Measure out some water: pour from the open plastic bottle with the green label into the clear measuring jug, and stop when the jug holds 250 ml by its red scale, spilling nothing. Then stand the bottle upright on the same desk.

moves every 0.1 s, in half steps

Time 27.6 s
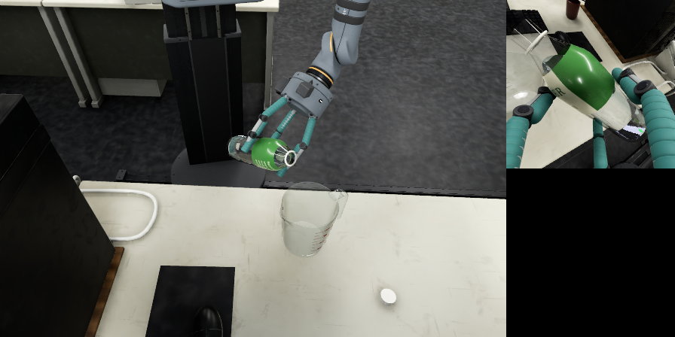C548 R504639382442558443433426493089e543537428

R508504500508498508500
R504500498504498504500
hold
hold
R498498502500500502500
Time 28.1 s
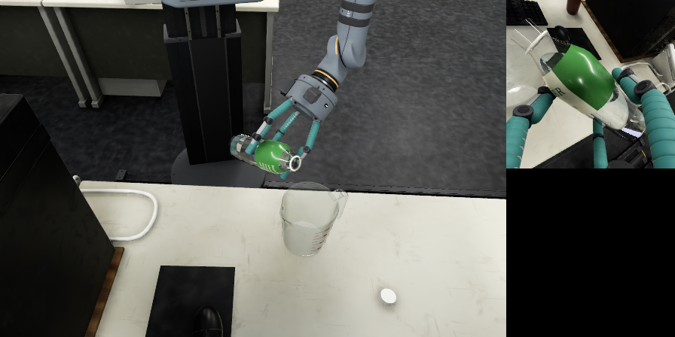C548 R505640381441558444436424489089e543538428

hold
hold
hold
hold
hold
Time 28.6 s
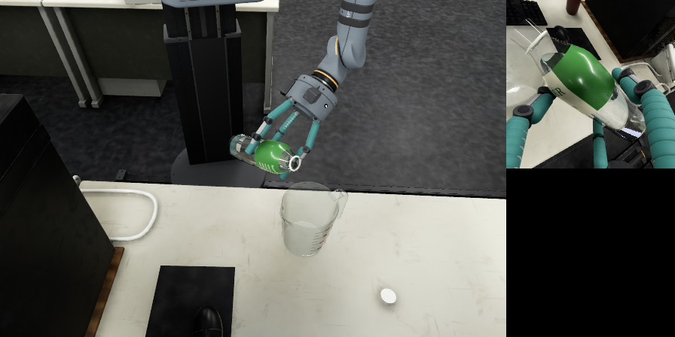C548 R505640381440558444437424489089e543539428

hold
hold
hold
hold
hold
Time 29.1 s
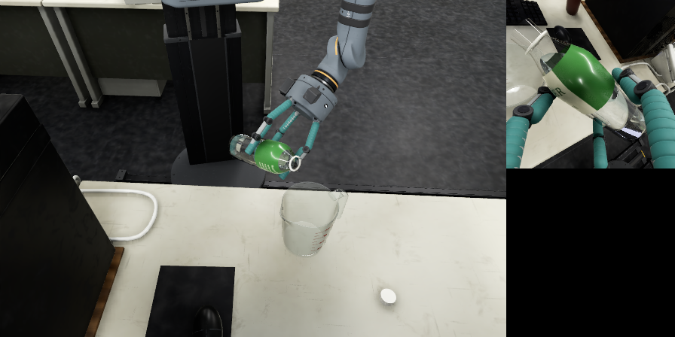C548 R505640381440558444437424489089e543539428

hold
hold
hold
hold
hold
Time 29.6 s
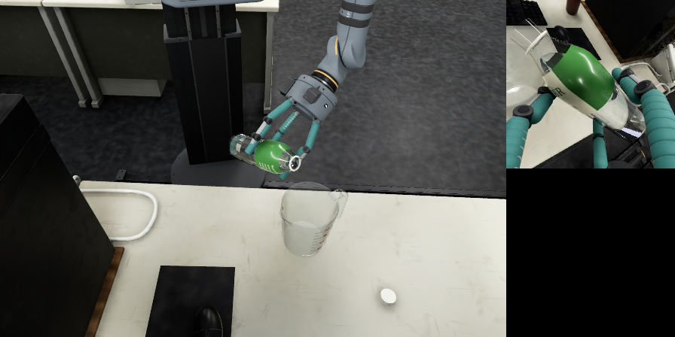C548 R505640381440558444437424489089e543539428

hold
hold
hold
hold
hold
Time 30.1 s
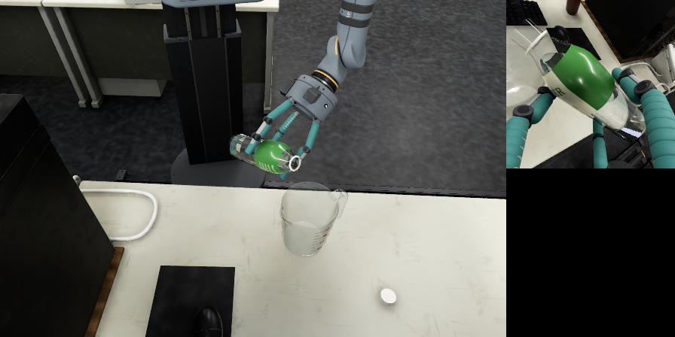C548 R505640381440558444437424489089e543539428

hold
hold
hold
R504502500504500504500
R508510498508500508500
